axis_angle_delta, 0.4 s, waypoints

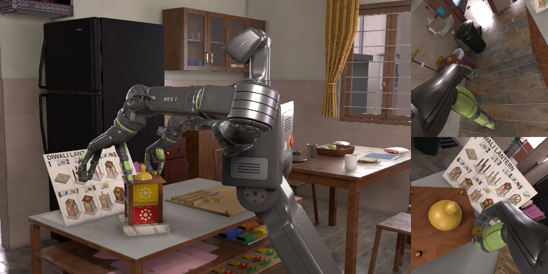R 480 -252 209, 0 1 -100, 98 -19 -1, 16, tips 14 31 124, 24 61 125, 6 63 125, -10 41 57, -21 40 52. L 313 399 326, 1 0 -100, -100 0 -1, 96, tips 15 12 123, 21 -106 124, 4 -106 125, -13 -107 122, -28 -104 102. Base. Camera -273 1419 574, 31 -94 -12, -95 -31 1

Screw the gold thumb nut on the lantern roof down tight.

right position: 0.1 0.1 0.0; rotation: -0.01 0.00 -1.00 52.5; gripper: 0.1; thumb: 0.3 1.4 -0.4; index: -0.2 -0.7 -0.2; middle: 0.0 -0.7 -0.3; ring: 0.0 0.1 -0.1; little: 0.0 0.0 0.0
left position: 0.0 0.1 0.0; rotation: -0.65 0.76 0.05 0.1
base: 0.0 0.0 0.0
